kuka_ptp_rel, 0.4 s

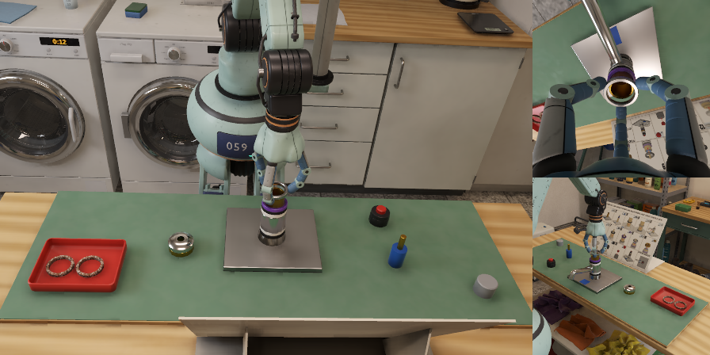R joints -8 18 110 -2 45 -29, 435 64 158, -1 -1 -100, 78 63 -1, 48, tips 0 -32 146, 27 16 146, -28 16 147. Torso joints 280. Base. Camera 1176 -7 764, -79 5 -62, 3 100 5

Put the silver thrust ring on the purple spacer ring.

PTP_REL {A1 -0.11, A2 0.54, A3 0.26, A4 -0.23, A5 -0.85, A6 -16.35}
GRIP(33.4)
SET_middle({middle_x -1.1, middle_y -0.7, middle_z 0.8})
